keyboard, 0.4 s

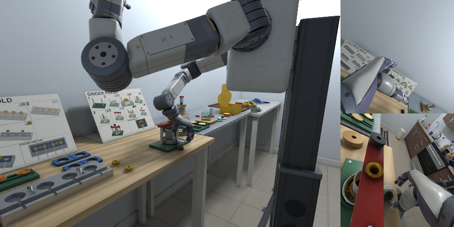R 63 315 944, 1 100 0, 92 0 40, 52, tips 15 14 124, 24 80 125, 7 81 125, -10 40 66, -22 39 60. L -219 -237 817, 17 34 92, 98 -9 -15, 96, tips 15 12 123, 21 -106 124, 4 -106 125, -13 -107 122, -28 -104 102. Base. Camera 368, 0 19 98, 100 -1 0

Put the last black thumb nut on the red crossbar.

R> f17 w1
